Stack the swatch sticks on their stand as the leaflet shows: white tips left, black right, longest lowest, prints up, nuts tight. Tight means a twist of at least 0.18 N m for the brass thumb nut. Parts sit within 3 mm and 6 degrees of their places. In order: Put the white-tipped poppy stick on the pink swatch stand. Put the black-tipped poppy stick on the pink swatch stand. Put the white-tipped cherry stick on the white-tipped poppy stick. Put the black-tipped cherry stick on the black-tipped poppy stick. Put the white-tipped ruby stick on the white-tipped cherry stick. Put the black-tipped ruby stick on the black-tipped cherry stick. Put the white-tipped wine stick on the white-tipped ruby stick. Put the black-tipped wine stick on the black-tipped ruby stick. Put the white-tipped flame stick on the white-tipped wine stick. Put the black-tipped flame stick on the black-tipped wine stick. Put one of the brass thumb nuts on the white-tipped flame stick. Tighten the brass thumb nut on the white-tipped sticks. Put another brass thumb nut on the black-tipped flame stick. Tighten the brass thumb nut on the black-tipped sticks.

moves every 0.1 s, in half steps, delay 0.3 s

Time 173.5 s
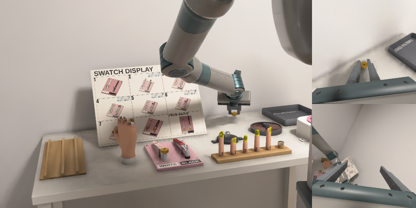C515 R626483560410507544538460584128e708552495 L581616640518562577597500477024e513540534

hold
hold
hold
L491482484
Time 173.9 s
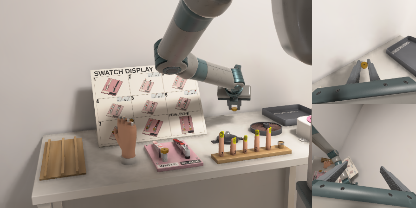C515 R626483560410507544538460584128e708552495 L580611638518562576597500477024e508537535

L481466467
L464454437502502499500
L449454411502504499500
L438460389
L431468380500504500500
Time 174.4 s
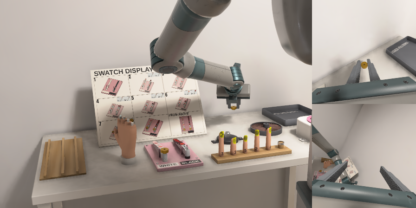C515 R626483560410507544538460584128e708552495 L579608635518562577597500477024e505537534

L429474374500504500500
L428480372500504500500
L428484372500506500500
L428486372
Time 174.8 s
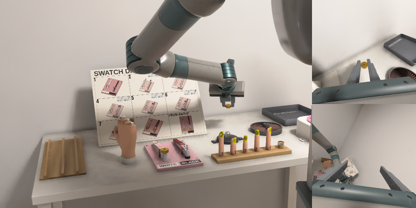C515 R626483560410507544538460584128e708552495 L568602617519561576597500475024e487535526

L426490370500504500500
L426492370500504500500
L428494372500504500500
L428496372500504500500
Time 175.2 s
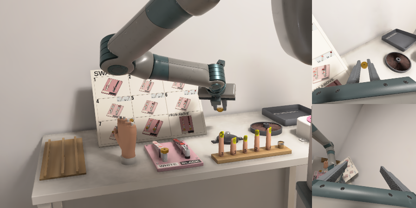C515 R626483560410507544538460584128e708552495 L555599593522562576596500472024e466532511

L428500372500504500500
L428502372500506500500
L428504372
L429508371500504500500
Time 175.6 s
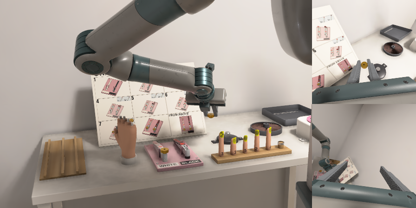C515 R625483560410507544538460584128e708552495 L544598574523562575596500471024e455528499

L429512371500504500500
L432516374500504500500
L438520389500504500500
L448524406500504500500
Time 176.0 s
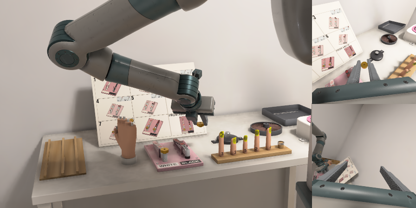C515 R625483560410507544538460584128e708552495 L532600552525562575595500468024e444521483

L464528435
L478526457
L491518477
hold
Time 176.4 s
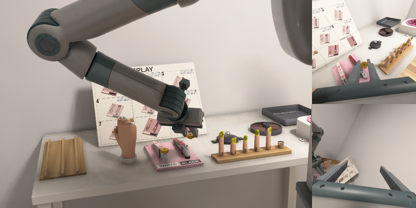C515 R625483560411507544538460584128e708552495 L522603534527562574594500466024e437513471

hold
hold
hold
hold
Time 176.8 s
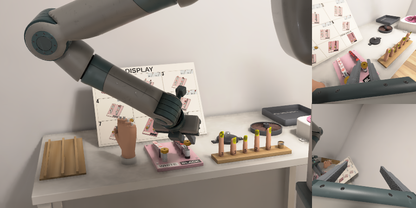C515 R625483560411507544538460584128e708552496 L520606531527562574594500466024e436513469

hold
L503498500
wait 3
L499500498
L498504497
L498504497
L500504497
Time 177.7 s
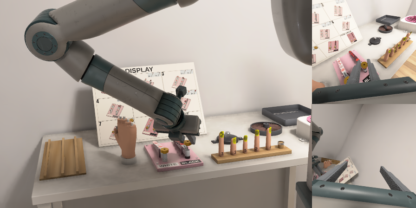C515 R625483560411507544538460584128e708552496 L521607531527562574594500466024e437513469

L502504499
L502504499
L500506497
L500508497
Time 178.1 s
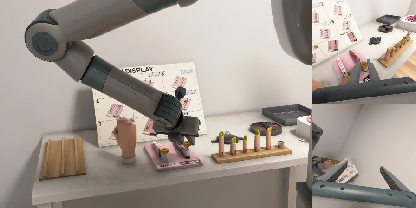C515 R625483560411507544538460584128e708552496 L520607531527562574594500466024e437514469

L500510497
L502508499
hold
hold
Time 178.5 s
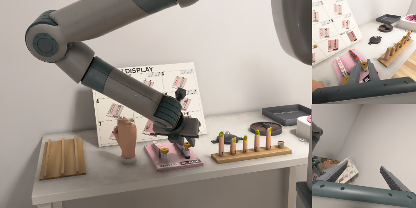C515 R625483560411507544538460584128e708552496 L520609531527562574594500466024e437514469

hold
hold
L502498499
hold
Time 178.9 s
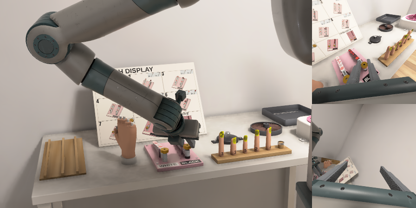C515 R625483560411507544538460584128e708552496 L520610531527562574594500466024e437515469

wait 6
L502498499500500500513
hold
hold
L500498497
L500498497498500501500
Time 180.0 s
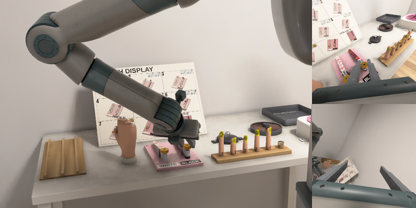C515 R625483560411507544538460584128e708552496 L520610531527562574594500466037e437515469

L500500497489500506500
L500500500479500508500
L500500500465500513500
L500500497458500517500
L501502494451502519500
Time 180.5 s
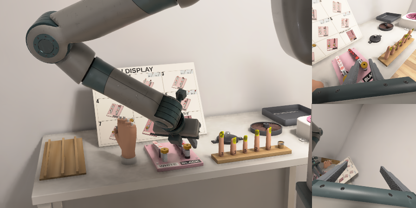C515 R625483560411507544538460584128e708552496 L520610531526564572594500466037e437515469

L501502492447502519500
L500502490444502522500
L502502489441502521500
L500502487439482518500
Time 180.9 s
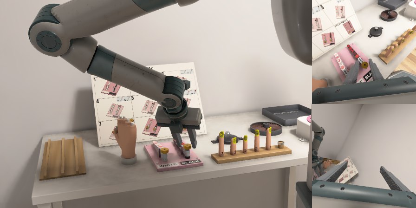C515 R625483560411507544538460584128e708552496 L520610531519582554594501466037e437511474

L502502489438442506500
L502500489444400502500
L500500490454372499500
L500500490468362501500
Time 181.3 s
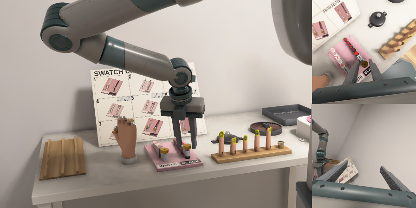C515 R625483560411507544538460584128e708552496 L519611530508597525596499470037e440510485

L500498493481360501500e516522515
L501498494493360500500
L500498497497360500500
L502500499500362500500
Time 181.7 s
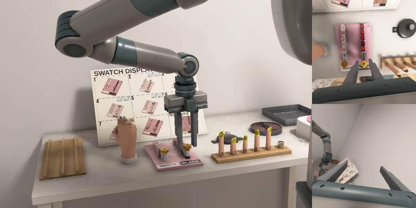C515 R625483560411507544538460584128e708552496 L519611529501600502591498541037e446515493

L502500499500362500500
L502500499500362500500
L500498497500360500500
L500498497500360500500
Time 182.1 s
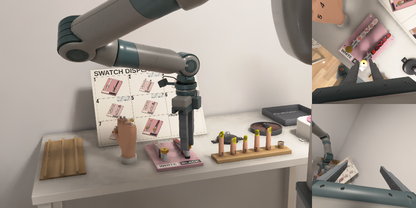C515 R625483560411507544538460584128e708552495 L519611529500600500533500594037e447518493

L500498497500362500500
L500498497500362500500e504518489
L500498500500362500500
L502498499500362500500
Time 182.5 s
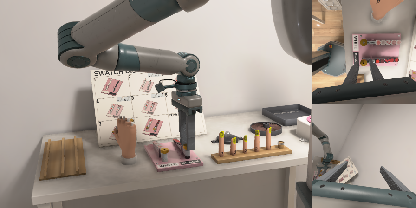C515 R625483560411507544538460584128e708552495 L519611529500600500455500589037e447522490

L500498497500360500500
L500498497500360500500
L502498499500362500500
L502498499500362500500
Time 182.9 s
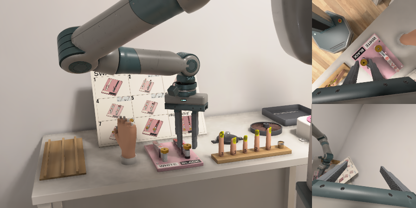C515 R625483560411507544538460584128e708552495 L519611529500600500402500519037e448526487

L502500499500362500500e508528484
L500500497500360500500
L500500497500360500500
L500498497500382500500
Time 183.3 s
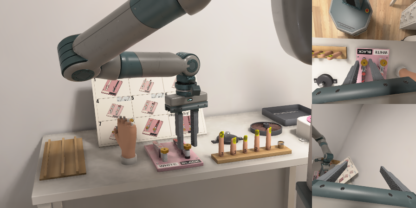C515 R625483560411507544538460584128e708552495 L519611529500600500413500451037e449530484

L499498498501424502500
hold
hold
L502498499
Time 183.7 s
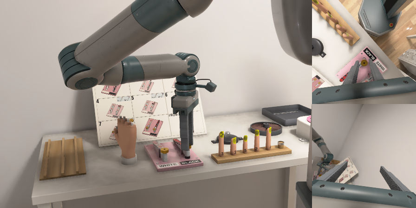C515 R625483560410507544538460584128e708552496 L519612529500600500470500405037e450535480

hold
hold
L500498497
L502498496500500500462
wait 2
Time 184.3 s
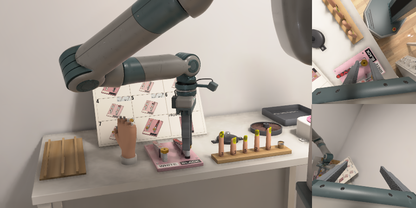C515 R625483560411507544538460584128e708552496 L519612529500600500479500402037e451536480

hold
L502498499500506500500
L502498499500542500500
L502498499500586500500
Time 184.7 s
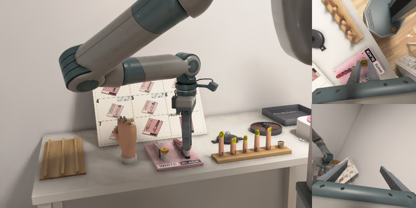C515 R625483560411507544538460584128e708552496 L519612528500600500479500402024e451536480

L502498499500618500500
L502498499500634500500
L502498499500638500500
L502498499500640500500
